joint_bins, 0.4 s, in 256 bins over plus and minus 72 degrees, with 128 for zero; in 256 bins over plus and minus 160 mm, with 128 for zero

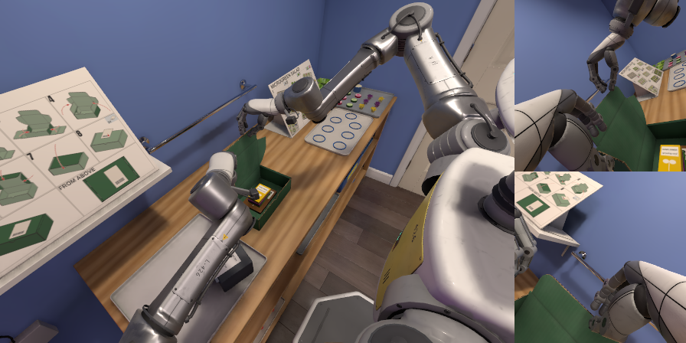R joints 108 75 -119 128 13 -38 108, 651 -161 310, 38 16 -91, 86 30 41, 8, tips 16 38 135, 25 63 136, 7 63 135, -12 64 131. L joints 57 52 -57 131 34 -49 51, 585 -1 270, 28 -37 -89, -58 67 -46, 37, tips 14 -24 134, 24 -78 136, 6 -78 135, -11 -78 131. Torso joints 661. Base. Camera 202 338 762, 46 -55 -69, -80 -60 -5

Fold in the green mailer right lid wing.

89 150 160 114 90 174 131 20 128 128 128 128 128 128 127 128 128 128 128 128 145 113 126 123 128 92 148 92 128 128 128 128 128 128 128 128 128 128 128 128 128 128 128 128
